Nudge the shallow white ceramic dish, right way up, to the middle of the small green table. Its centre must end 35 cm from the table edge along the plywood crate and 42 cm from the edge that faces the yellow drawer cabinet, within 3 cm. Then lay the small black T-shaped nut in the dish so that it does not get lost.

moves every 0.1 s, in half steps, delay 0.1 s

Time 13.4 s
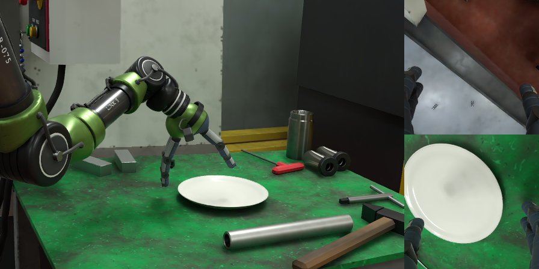C514 R503598559524596513404525488126t500425646i512574647m488574647e437565473 L316628638500600500441500419126t500575645i512426647m488426647e333553568

R490500531507502506500t500512500i500488500m500488500
R482500557517504514500t500511500i500489500m500489500
R476500577525506521500t500510499i500489499m500489499
R472502592532506527500t500511500i500489500m500489500
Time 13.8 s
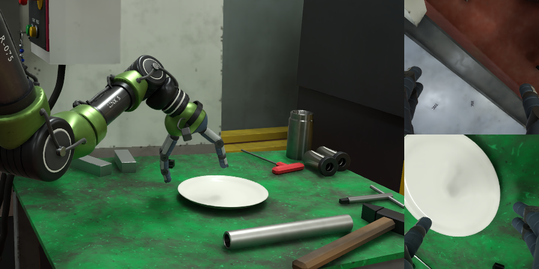C514 R501598565520596518403522490108t500437646i512562647m488562647e438564475 L316628638500600500441500419126t500575645i512426647m488426647e333553568

R468502598536508530500t500511500i500489500m500489500
R467502601537508532500t500512500i500488500m500488500
R466502604537508532500t500511500i500488500m500488500
R466502604537508532500t500511500i500488500m500488500
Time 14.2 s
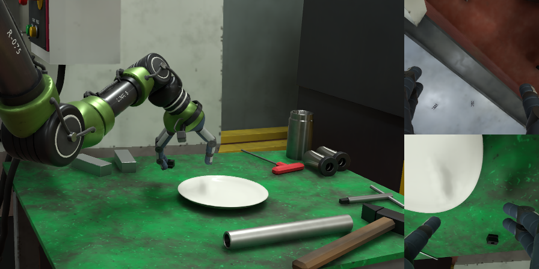C514 R496599582505593535400507497080t500450646i512548647m488548647e440560482 L316628638500600500441500419126t500575645i512426647m488426647e333553568

R466502604537508532500t500511500i500488500m500488500
R467502599536508530500t500511500i500488500m500488500
R469502594533508529500t500501500i500499500m500499500
R474502576529506524500t500508498i500494499m500494499
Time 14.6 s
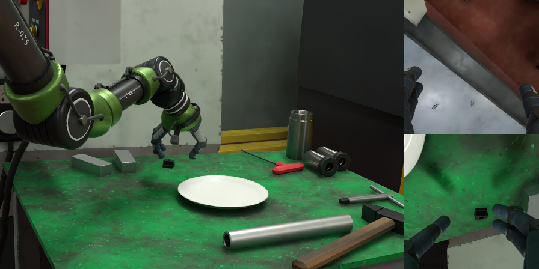C514 R490599599492584553401490501054t500463646i512534647m488534647e443555489 L316628638500600500441500419126t500575645i512426647m488426647e333553568

R480500556522506519500t500504500i500496500m500496500
R488500532t500505500
R493498514507502506500t500506499i500495499m500495499
Rt500516496i500488497m500488497
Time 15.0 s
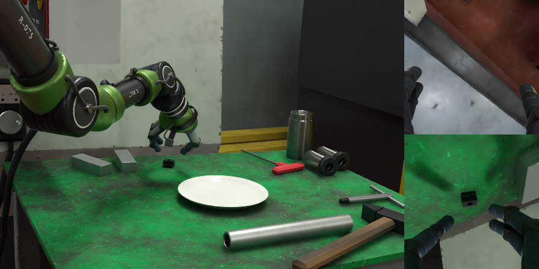C514 R487599609486577562402480503046t500468645i512531647m488530647e444551494 L316628638500600500441500419126t500575645i512426647m488426647e333553568

Rt500501500i500500501m500500501
Rt500496501i500503501m500503501
Rt500492502
R502502499t500495501i500504500m500504500
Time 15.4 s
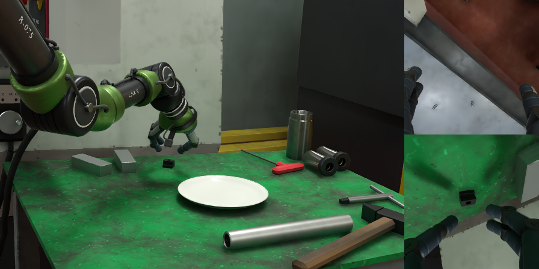C514 R487599609485576563402479502040t500471645i512528647m488528647e444551495 L316628638500600500441500419126t500575645i512426647m488426647e333553568

R501516506
R500528513500502500500t500498500
R498536519
R496536520
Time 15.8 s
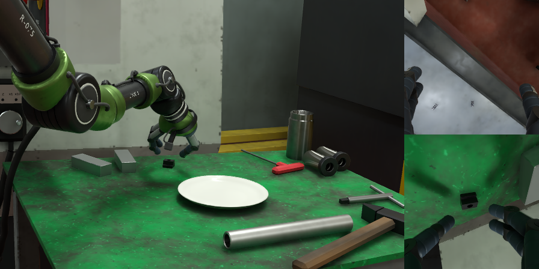C514 R487602611485576563402479503046t500468645i512531647m488531646e445549496 L316628638500600500441500419126t500575645i512426647m488426647e333553568

R495536518
R496528515
R497518508
hold
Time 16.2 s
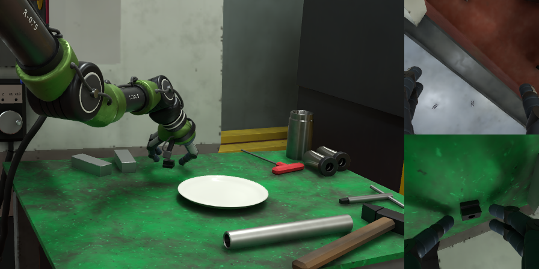C514 R486608614485576563402479503046t500467645i512531647m488531646e445546500 L316628638500600500441500419126t500575645i512426647m488426647e333553568

hold
hold
Rt500501500i500498500m500499500
Rt500510500i500490500m500490500
Rt500511500i500488500m500488500
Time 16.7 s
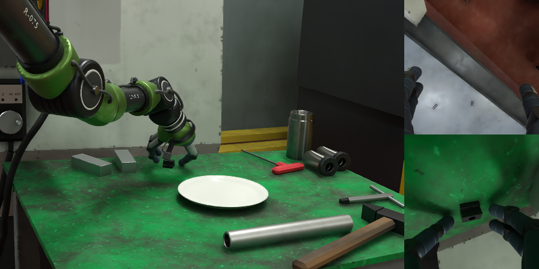C514 R486609615486576563402479503045t500468645i512530647m488531647e446544501 L316628638500600500441500419126t500575645i512426647m488426647e333553568

Rt500511500i500488500m500488500
Rt500503499i500497499m500497499
Rt500512496i500491497m500491497
Rt500520492i500485495m500486495
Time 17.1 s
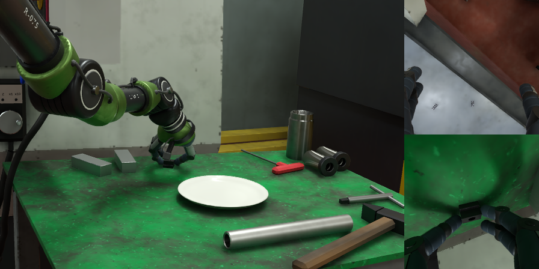C514 R486609615486576563402479503024t500478645i512520646m488519646e446544501 L316628638500600500441500419126t500575645i512426647m488426647e333553568

Rt500523490i500481493m500483494
R499498498t500518491i500480492
Rt500516493i500475490m500493497
Rt500513495m500498500
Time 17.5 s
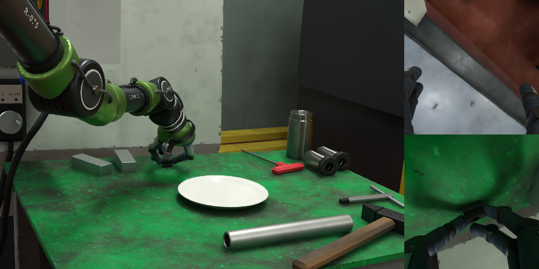C514 R486609615486576563402479503008t500487642i512522647m488503640e446544501 L316628638500600500441500419126t500575645i512426647m488426647e333553568

R501490493t500512496
R503480488t500511496i500475491m500501501
R503466479t500511496i500479493m500502501
R503456472t500510497i500482494m500503502
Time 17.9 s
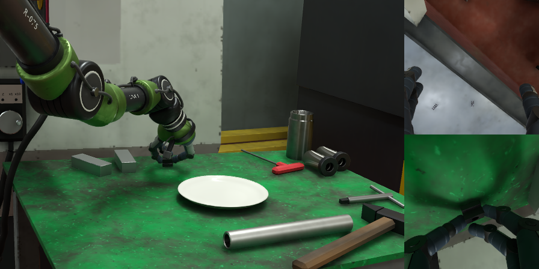C514 R486608614486576563402479503009t500486643i512521647m488502641e445545500 L316628638500600500441500419126t500575645i512426647m488426647e333553568

R504454470t500509497i500483494m500504502
R503460472t500508497
R504472480t500506498i500485495m500503501
Rt500505498m500503501
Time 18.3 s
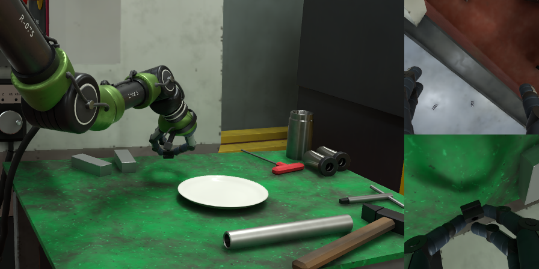C514 R487601610486576563402479503011t500485644i512521647m488506642e444550496 L316628638500600500441500419126t500575645i512426647m488426647e333553568

Ri500483494m500503501
R500496496t500507498i500483494m500501500
Rt500509497i500483494m500499500
Rt500511496i500483494m500498499
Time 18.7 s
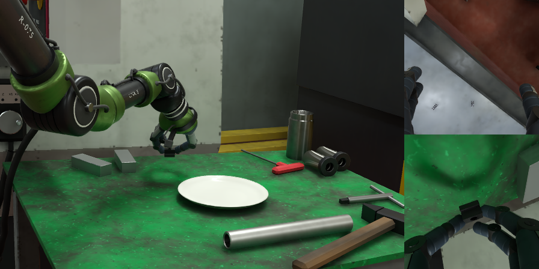C514 R487600609486576563402479503014t500483644i512520646m488508643e444550495 L316628638500600500441500419126t500575645i512426647m488426647e333553568

R503498492t500511496
R511498477500502500500t500510497m500499500
R524498456500504500500i500484495
R540498429500506500500
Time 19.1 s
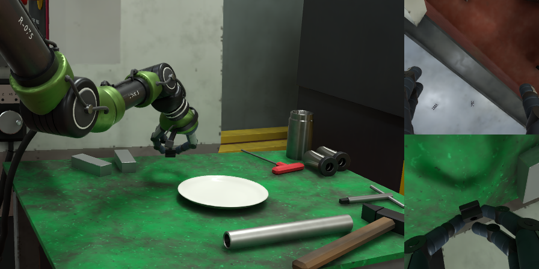C514 R488600608486576563402479504013t500483644i512520646m488507643e444551494 L316628638500600500441500419126t500575645i512426647m488426647e333553568

R553498405502506499500t500509498i500486496m500501501
R562498387500506500500t500507498i500487496m500502501
R567498379500508500500t500506498i500488496m500503501
R569498378500508500500t500504498i500489496m500504501
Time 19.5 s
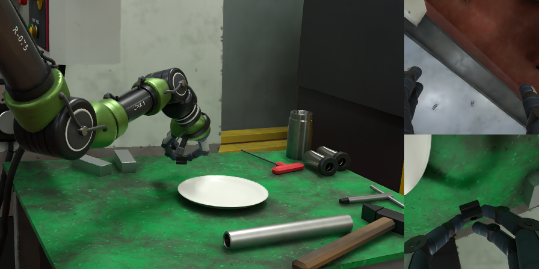C514 R496600593488576563402479507013t500483645i512520647m488508644e445557484 L316628638500600500441500419126t500575645i512426647m488426647e333553568

R568498376500508500500t500502499i500491497m500504501
R569498378500508500500
R566498381500508500500t500506498i500489496m500501500
R559504393t500509497i500487496m500498499
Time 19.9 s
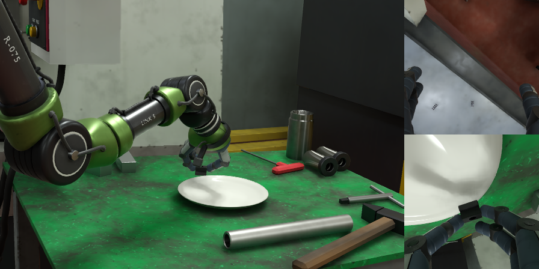C514 R508600574491576564403479512016t500481645i512519646m488512645e445563472 L316628638500600500441500419126t500575645i512426647m488426647e333553568

R547512412500506500500t500511497m500496499
R533526438t500511496i500487496
R521534464
R510538480t500508497i500488496m500501500
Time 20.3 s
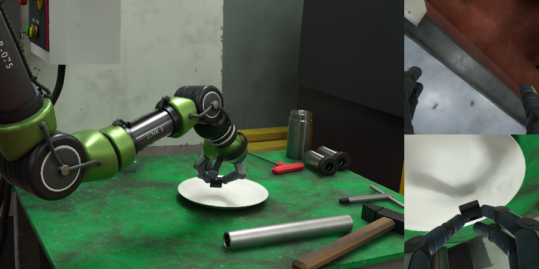C514 R515602561493576564403479515014t500483645i512519647m488508644e444566464 L316628638500600500441500419126t500575645i512426647m488426647e333553568

R505530491t500506498i500489496m500502501
Rt500505499m500503501
R501506497t500504499i500489497
Ri500490497
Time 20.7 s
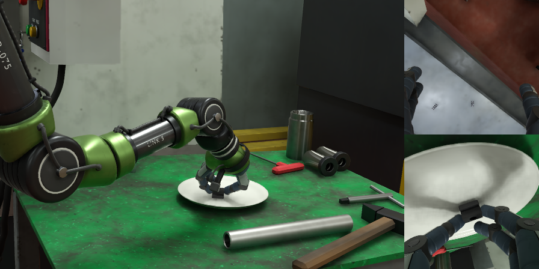C514 R516607559493576564403479515015t500482645i512519647m488510644e444567463 L316628638500600500441500419126t500575645i512426647m488426647e333553568

hold
hold
Rt500503499i500493498
R499496498t500501500i500498500
Rt500499500i500501500m500501500
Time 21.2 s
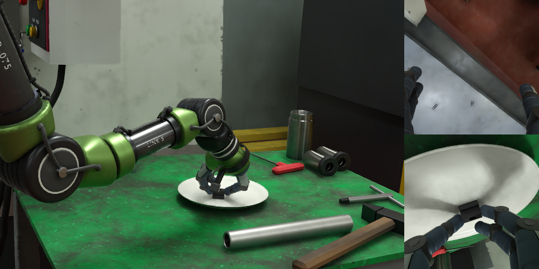C514 R516607559493576564403479515016t500482645i512519647m488511644e444567463 L316628638500600500441500419126t500575645i512426647m488426647e333553568

R499492498t500498500i500503500m500503500
R501476497t500497499i500504499m500504500
R498454496t500495500i500505500m500508501
R491428486t500487500i500512500m500517502
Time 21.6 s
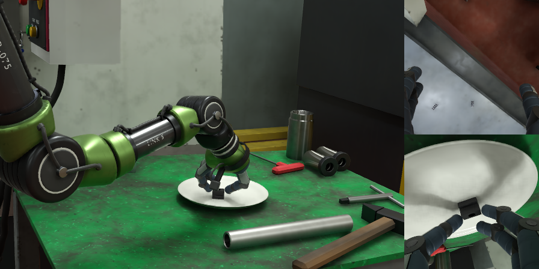C514 R516605559493576564403479515022t500479645i512522647m488514644e444567463 L316628638500600500441500419126t500575645i512426647m488426647e333553568

R482410475t500480500i500519500m500525502
R466406454t500481500i500517500m500523501
R454414440
R452432439m500508500
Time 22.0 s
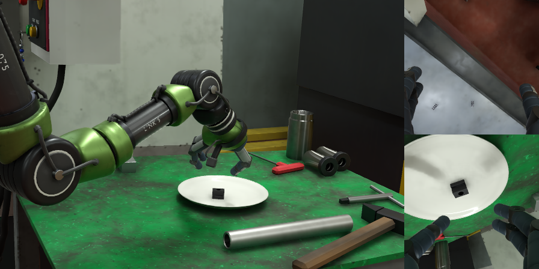C514 R513592555494576564403479515062t500459646i512540647m488538647e443567462 L316628638500600500441500419126t500575645i512426647m488426647e333553568

R461448450
R477470469
R490486483
hold
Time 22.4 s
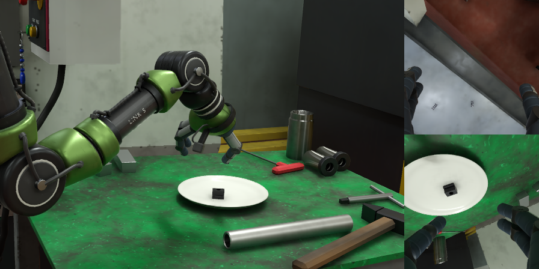C514 R507584548494576564403479515069t500456646i512542647m488542647e438569457 L315628638500600500441500419126t500575645i512426647m488426647e333553568

hold
hold
hold
hold
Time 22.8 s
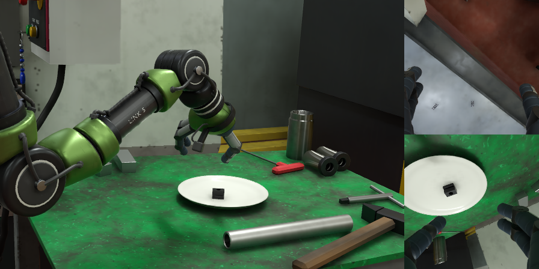C514 R507583547493576564403479515069t500456646i512542647m488543647e438570456 L316628638500600500441500419126t500575645i512426647m488426647e333553568

hold
hold
hold
hold
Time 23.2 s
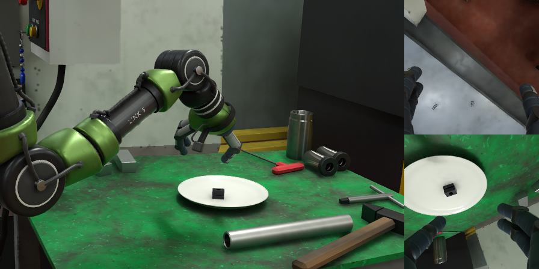C514 R507584547493576564403479515069t500456646i512542647m488543647e438570456 L316628638500600500441500419126t500575645i512426647m488426647e333553568

done
